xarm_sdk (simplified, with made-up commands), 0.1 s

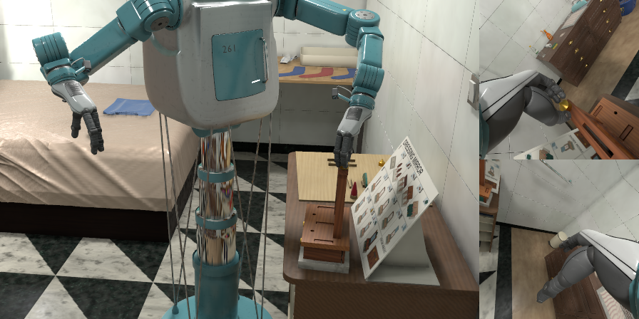R 189 -540 396, -1 1 -100, 100 -1 -1, 96, tips 15 -12 123, 21 106 124, 4 106 125. L 520 2 309, 2 -3 -100, -39 92 -3, 29, tips 15 -25 124, 24 -69 125, 7 -69 125. Base. Camera 1310 -1065 832, -69 62 -38, 66 75 1
right.set_servo_cartesian([189.0, -540.2, 395.5, -179.7, -0.4, 89.5])
right.set_gripper_position(850)
right.move_thumb(15.0, -12.0, 123.1)
right.move_index(21.2, 105.7, 124.2)
right.move_middle(4.0, 106.3, 125.3)
left.set_servo_cartesian([519.7, 2.3, 309.0, -178.0, 0.2, -157.0])
left.set_gripper_position(253)
left.move_thumb(14.6, -25.1, 124.4)
left.move_index(24.5, -68.6, 125.4)
left.move_middle(6.6, -68.6, 125.3)
base.move(0.0, 0.0, 0.0)

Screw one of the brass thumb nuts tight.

right.set_servo_cartesian([189.3, -540.2, 395.1, -179.7, -0.4, 89.5])
right.move_index(21.2, 105.6, 124.3)
left.set_servo_cartesian([520.0, 2.1, 309.0, -178.0, -0.1, -147.2])
left.set_gripper_position(260)
left.move_thumb(14.8, -25.2, 124.2)
left.move_index(23.5, -69.3, 125.4)
left.move_middle(6.5, -68.9, 125.2)
base.move(0.1, -0.1, 0.0)
